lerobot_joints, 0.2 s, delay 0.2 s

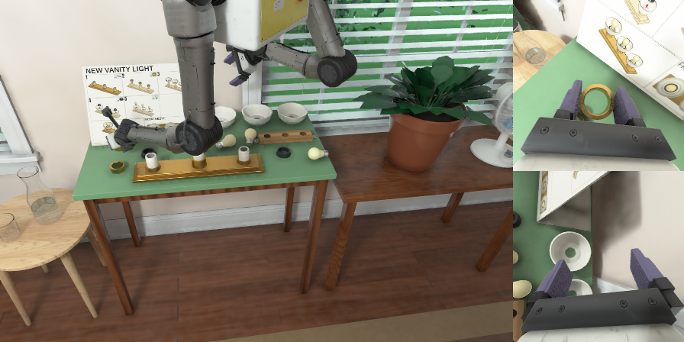R joints -40 -3 13 131 32 -49 99, 269 -258 230, 72 19 -67, 64 -56 53, 94. L joints -6 2 -1 81 34 -29 139, 464 193 80, 73 -27 -62, -35 -94 0, 51. Torso joints 619. Base. Camera -544 908 874, 39 -67 -63, -85 -52 2
{"right_j1.pos": -39.6, "right_j2.pos": -3.0, "right_j3.pos": 12.8, "right_j4.pos": 130.6, "right_j5.pos": 31.6, "right_j6.pos": -49.5, "right_j7.pos": 99.1, "right_grip.pos": 100, "left_j1.pos": -6.3, "left_j2.pos": 1.7, "left_j3.pos": -1.2, "left_j4.pos": 81.4, "left_j5.pos": 34.0, "left_j6.pos": -29.1, "left_j7.pos": 138.8, "left_grip.pos": 54, "t1.pos": 619.3, "forward.pos": 0.0, "left.pos": 0.0, "turn_left.pos": 0.0}

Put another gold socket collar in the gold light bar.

{"right_j1.pos": -39.6, "right_j2.pos": -3.1, "right_j3.pos": 12.7, "right_j4.pos": 130.6, "right_j5.pos": 31.6, "right_j6.pos": -49.5, "right_j7.pos": 99.1, "right_grip.pos": 100, "left_j1.pos": -24.0, "left_j2.pos": 0.6, "left_j3.pos": 0.1, "left_j4.pos": 103.9, "left_j5.pos": 30.2, "left_j6.pos": -33.7, "left_j7.pos": 141.9, "left_grip.pos": 44, "t1.pos": 619.3, "forward.pos": 0.0, "left.pos": 0.0, "turn_left.pos": 0.0}
